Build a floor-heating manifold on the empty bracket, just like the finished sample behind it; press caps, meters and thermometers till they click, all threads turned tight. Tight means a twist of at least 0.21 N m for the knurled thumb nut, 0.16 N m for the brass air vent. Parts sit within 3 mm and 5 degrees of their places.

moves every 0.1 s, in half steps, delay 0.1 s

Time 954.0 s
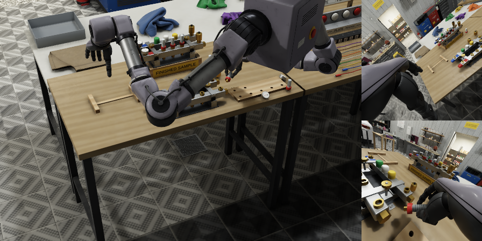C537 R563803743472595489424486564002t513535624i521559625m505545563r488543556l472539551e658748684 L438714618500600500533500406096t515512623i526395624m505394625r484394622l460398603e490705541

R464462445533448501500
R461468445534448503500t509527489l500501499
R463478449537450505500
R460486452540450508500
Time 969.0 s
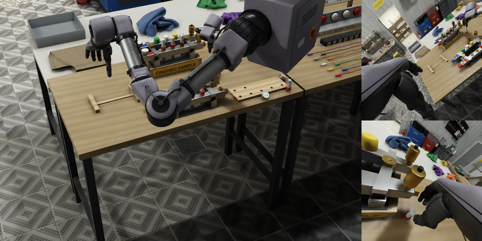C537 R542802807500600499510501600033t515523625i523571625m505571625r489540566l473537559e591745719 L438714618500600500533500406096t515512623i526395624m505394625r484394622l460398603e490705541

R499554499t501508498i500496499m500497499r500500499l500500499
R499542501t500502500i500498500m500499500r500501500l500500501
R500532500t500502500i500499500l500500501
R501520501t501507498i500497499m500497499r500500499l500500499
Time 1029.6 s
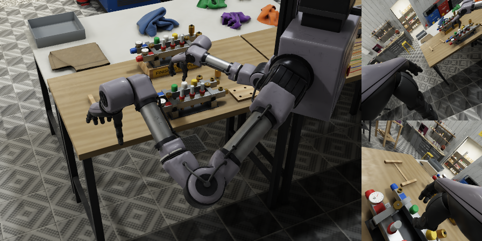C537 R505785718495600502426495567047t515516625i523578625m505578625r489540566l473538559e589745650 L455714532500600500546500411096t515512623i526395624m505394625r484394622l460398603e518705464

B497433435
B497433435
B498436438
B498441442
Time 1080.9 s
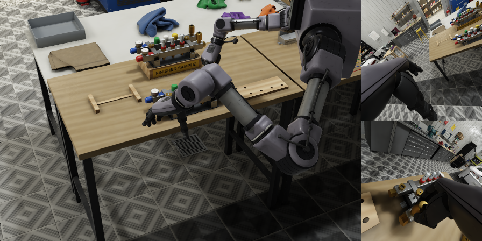C537 R542800743502600500444501417025t515526624i522565626m505566625r488543555l472540551e626729738 L497714530500600500576500435096t515512623i526395624m505394625r484394622l460398603e581705489

R503502500500598503500t502512497i499491497m500495498
R503500500500596503500t501510498m500496499
R501500499500594503500i499491498m500496499
R501500499501596501500t501513497i499489497m500494498
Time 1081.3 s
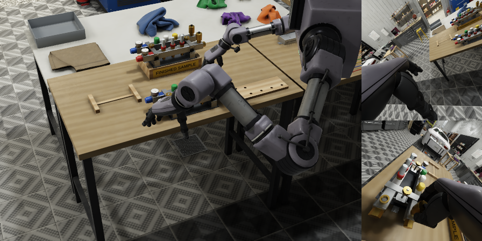C537 R542800743501600499403501476025t516526624i522566626m505566625r488543555l472540551e642727737 L497714530500600500576500435096t515512623i526395624m505394625r484394622l460398603e581705489

R501500499501602501500t502513497m500493498
R500500500503608500500t502512497
R500500500503614500500t502510498i499490497m500494498
R500500500503614500500
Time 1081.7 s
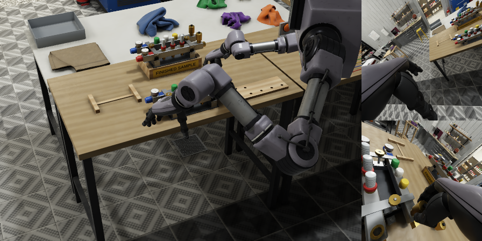C537 R542800743500600499417501556025t515526624i522566626m505567626r488543555l472540551e645741720 L497714530500600500576500435096t515512623i526395624m505394625r484394622l460398603e581705489

R501500501501614499500
R503500500501614499500m500495498
R503500500503612497500
R501500499501612496500t500507499i499494499m500497499
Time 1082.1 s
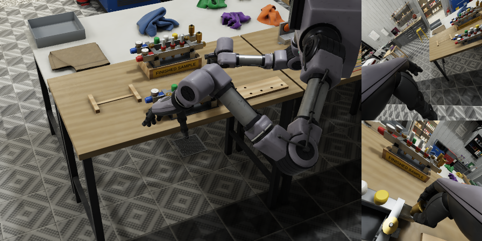C537 R542800743498600499484500599025t516526625i522566626m505566625r488543555l472540551e629754700 L497714530500600500576500435096t515512623i526395624m505394625r484394622l460398603e581705489

R501500499500614497500t500502500i500499500m500499500
R501500499500586497500t500499500i500501500m500501500
R501500499500508497500
R503500497501430499500t500499500i500501500m500501500
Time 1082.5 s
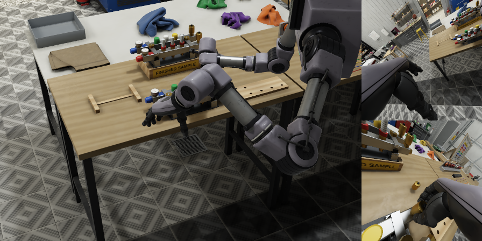C537 R542800743499600500548501588028t516525625i522567626m505568626r488543555l472540551e609755695 L497714530500600500576500435096t515512623i526395624m505394625r484394622l460398603e581705489

R506502497501396499500
R500500500500398500500t500496500i500503500m500504500
R497498500500422500500t500494500i501507499m500506500r500499504l500499503
R499498499501448501500t500496500r500499505l500499504
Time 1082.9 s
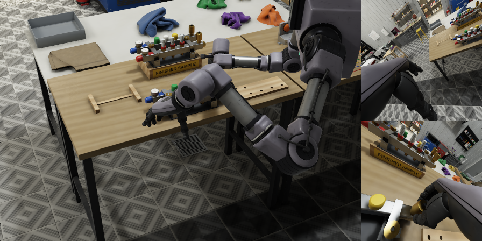C537 R542800743501600500483500598033t516522625i523570626m505570626r488543555l472540551e624755697 L497714530500600500576500435096t515512623i526395624m505394625r484394622l460398603e581705489

R499498499500462503500i500503499r500500506l500499504
R500500500499464501500r500499506l500499505
R501500501500464500500t499500499i500499500
R501500499500454500500r500499504l500499503
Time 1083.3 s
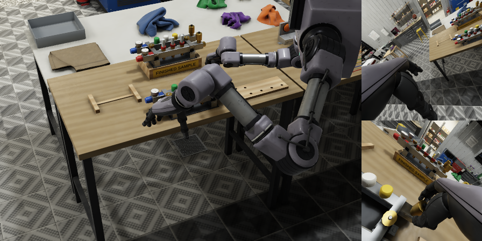C537 R542800743500600500455500589040t516519625i523575625m505574626r489541563l473538557e633753703 L497714530500600500576500435096t515512623i526395624m505394625r484394622l460398603e581705489

R500500500499428501500r500499502l500499502
R501500501499404501500
R501498501499392501500
R501498499499392501500
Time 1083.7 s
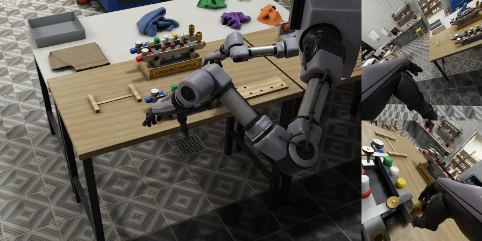C537 R542800743500600500420500559040t515519624i523574625m505574626r489540566l473537559e643745715 L497714530500600500576500435096t515512623i526395624m505394625r484394622l460398603e581705489

R500498500499400501500
R501498501497406500500
R500498503499408499500
R499498504499406499500
